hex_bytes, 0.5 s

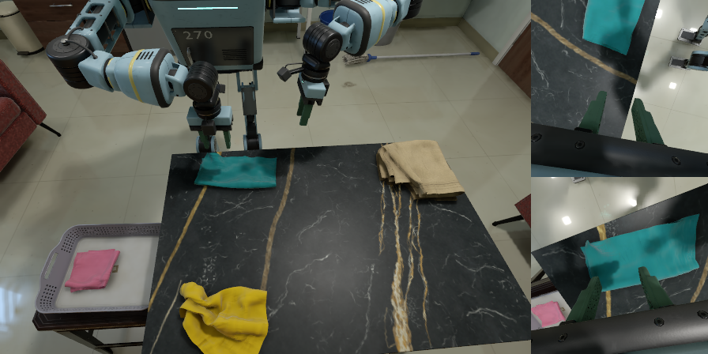R -134 605 553, 5 100 -2, 100 -5 -3, 53. L 113 550 610, -12 98 -13, -8 12 99, 37. Base. Camera 1471, 1 81 58, 100 -1 0

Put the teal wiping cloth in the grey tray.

6DEA28A688948647C383E800800800800800800AA5800800800
